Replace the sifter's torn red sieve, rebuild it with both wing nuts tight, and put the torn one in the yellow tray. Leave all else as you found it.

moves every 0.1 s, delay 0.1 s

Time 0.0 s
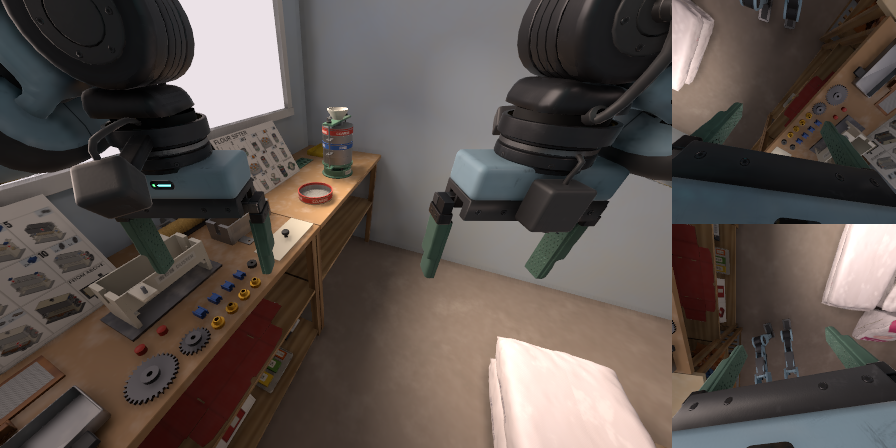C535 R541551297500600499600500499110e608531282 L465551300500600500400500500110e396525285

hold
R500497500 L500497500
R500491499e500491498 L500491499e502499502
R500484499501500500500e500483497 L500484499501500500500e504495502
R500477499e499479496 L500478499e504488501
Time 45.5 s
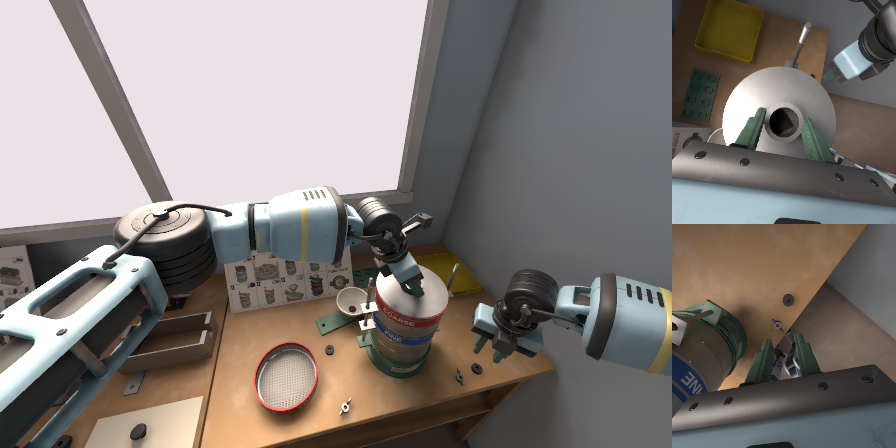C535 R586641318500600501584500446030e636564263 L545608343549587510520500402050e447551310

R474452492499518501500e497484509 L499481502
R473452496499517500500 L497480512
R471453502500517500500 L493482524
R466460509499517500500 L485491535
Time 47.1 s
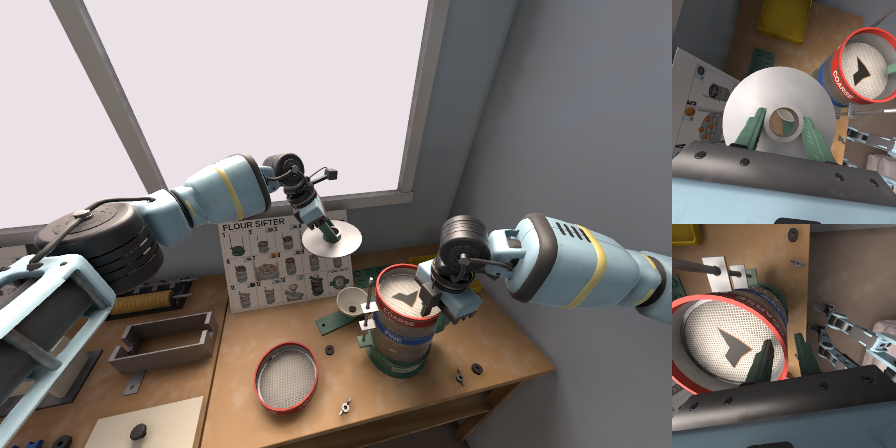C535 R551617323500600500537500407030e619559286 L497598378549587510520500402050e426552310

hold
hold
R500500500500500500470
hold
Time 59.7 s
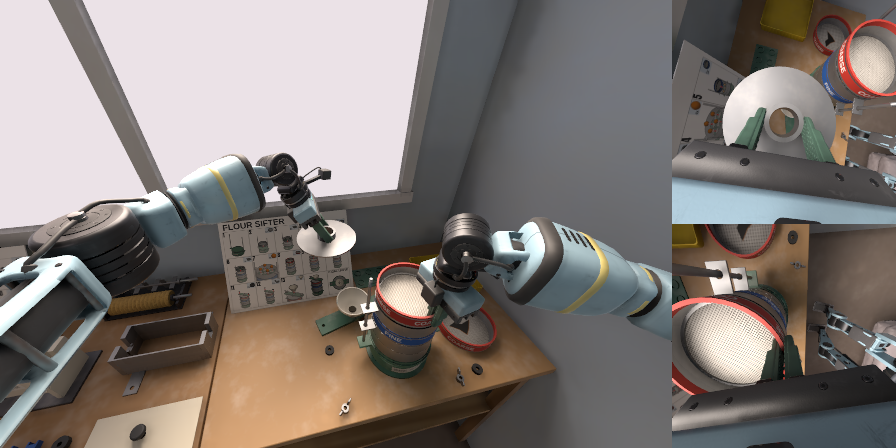C535 R552617323500600500537500407004e619566285 L494599378549587510520500402050e424552309

hold
hold
hold
R499501500500500500526
hold
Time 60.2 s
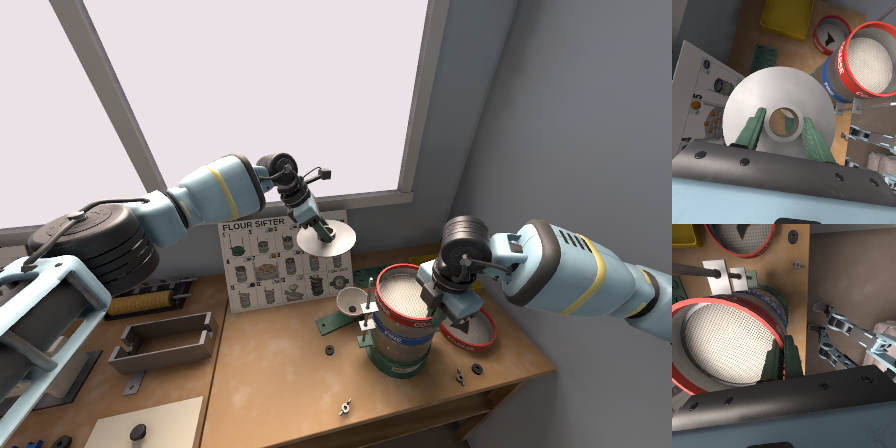C535 R552617323500600500537500407004e619566285 L494599378549587510520500402050e424552309

hold
hold
R501493500 L506499497
R501482500 L517499492
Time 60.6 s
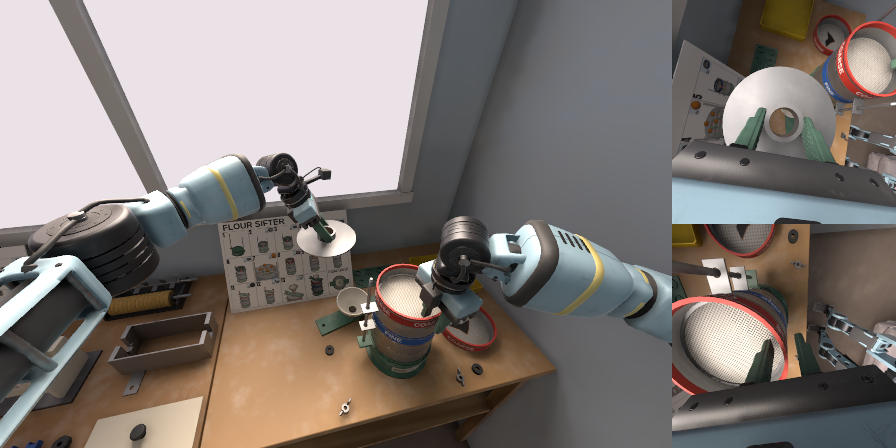C535 R552618323500600500537500407030e619566285 L494599378549587510520500402050e424552309

R503472503500496500512 L532498488
R508468508500489500500 L545498487
R514470515500484500500 L553499486
R520476522500482500500 L554499486501500500500
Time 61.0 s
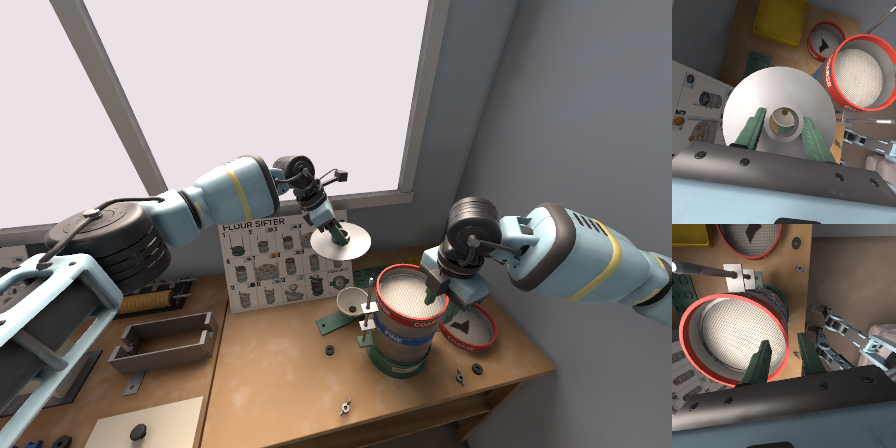C535 R553607325500600500544500410042e620562286 L507598374549587510520500402050e431552310

R524479526500481500500 L552499483e533494499
R524481527500481500500 L549498477
R524481527500481500500 L544498468
R524481526500481499500 L537501460
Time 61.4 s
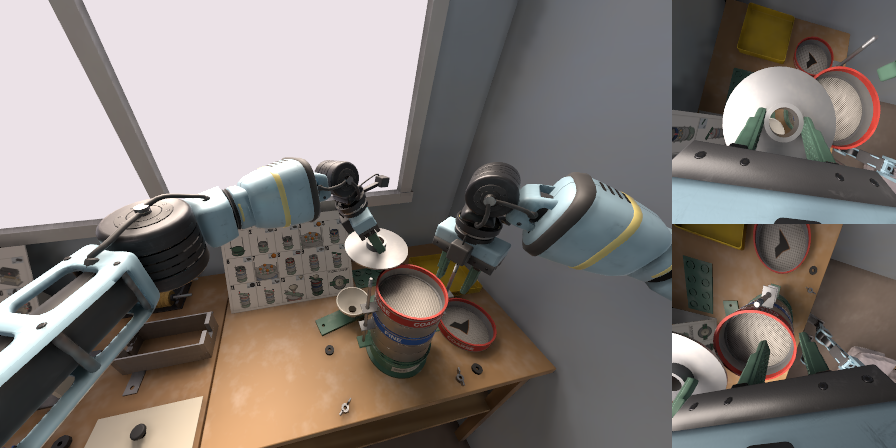C535 R561599334499600500564500423042e620557286 L527598368549587510520500402050e445550310

R523479526501481499500 L529502457
R523478526501481500500 L522505456
R520480523501483500500 L515510463
R516484517500487499500 L507513478
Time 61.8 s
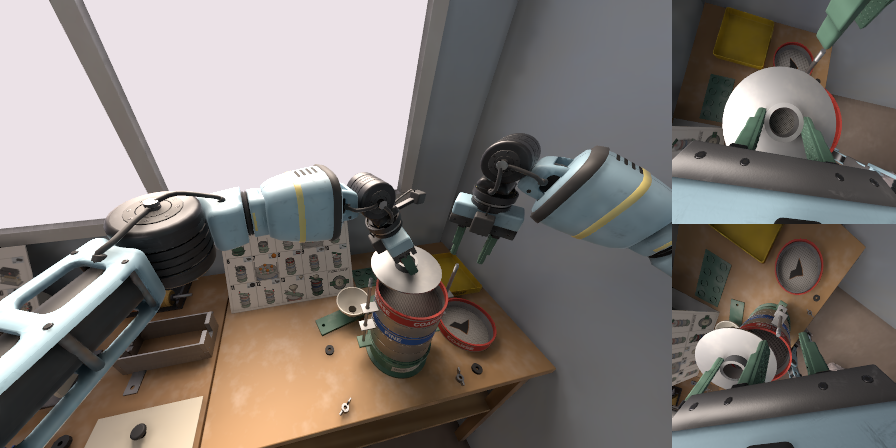C535 R573589347499600500585501447042e619553287 L543600349549586511520501402050e447548310

R510490511500492499500 L502514491
L500512498
R500499501 L500511499
L500510500
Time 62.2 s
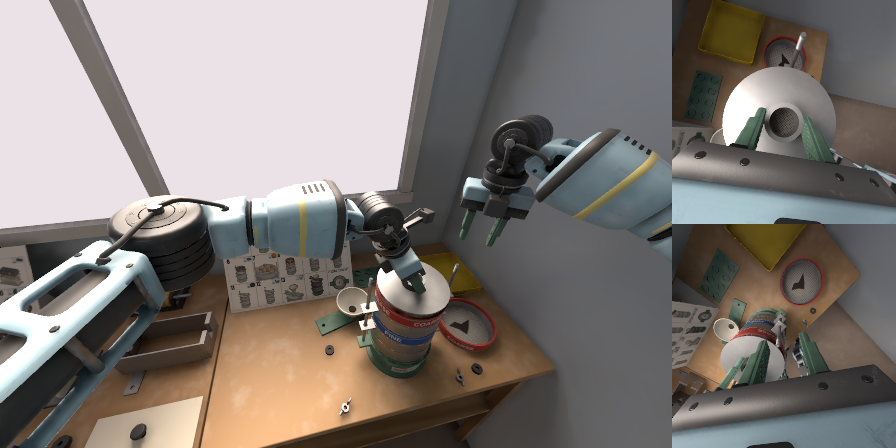C535 R578585352500600500591500458042e617550289 L545605343549586510520500402050e447550310

R500500500500499500500 L500507500
L500503500
R500500500500500500500
hold
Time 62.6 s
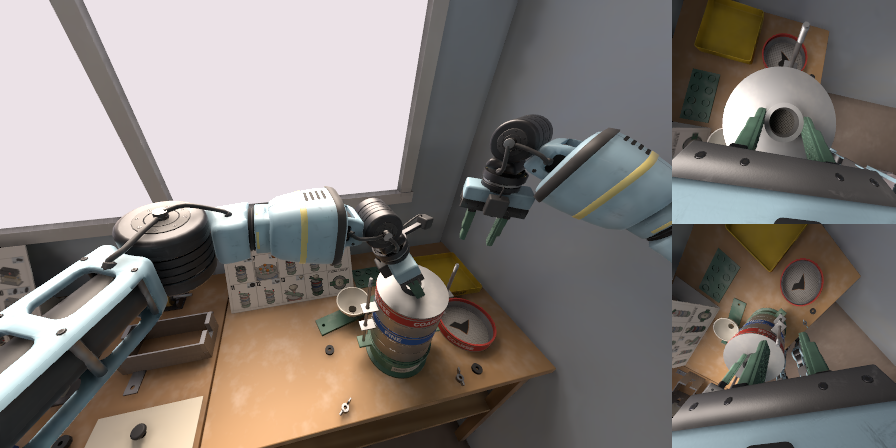C535 R578585352500600500591500459042e617550289 L545608343549586510520500402050e447551310

hold
L500501500501500500523
hold
hold
hold
